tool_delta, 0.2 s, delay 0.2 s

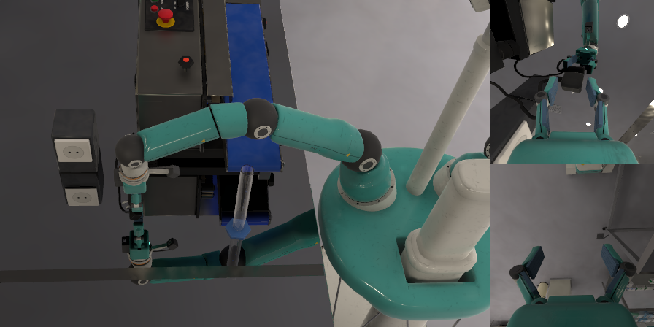R 769 1081 1518, 0 100 0, -100 0 -7, 96. L -148 1332 920, -1 99 16, 12 16 -98, 51. Camera 1380, 7 78 62, 100 -9 0

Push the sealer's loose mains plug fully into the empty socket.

R500500500 L500500505500500500500
